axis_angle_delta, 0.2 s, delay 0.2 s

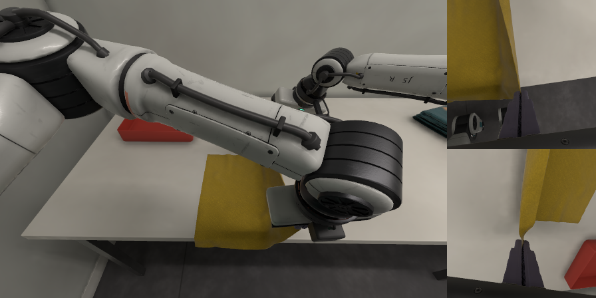R 608 -163 930, 34 22 -91, -1 97 23, 2. L 301 -157 943, 22 -20 -95, 0 -98 21, 2. Base. Head 0 45. Camera 151 0 1304, 71 0 -71, 0 -100 0

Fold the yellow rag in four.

right position: 0.0 4.0 0.2; rotation: -1.00 0.04 -0.02 3.1; gripper: 0.0
left position: 0.0 4.4 0.2; rotation: -0.12 0.99 -0.02 0.8; gripper: 0.0
base: 0.0 0.0 0.0
head: -0.1 0.0
